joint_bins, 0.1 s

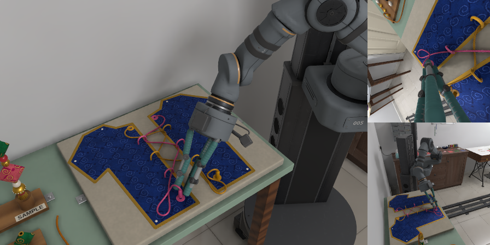R joints -18 121 47 98 61 46 -107, 274 -463 28, 52 -42 -74, -83 -44 -33, 18. Torso joints 653. Base. Camera 801 -478 715, -74 2 -67, 5 100 -2

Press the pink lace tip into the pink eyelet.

130 126 128 128 126 127 130 53 128 128 128 128
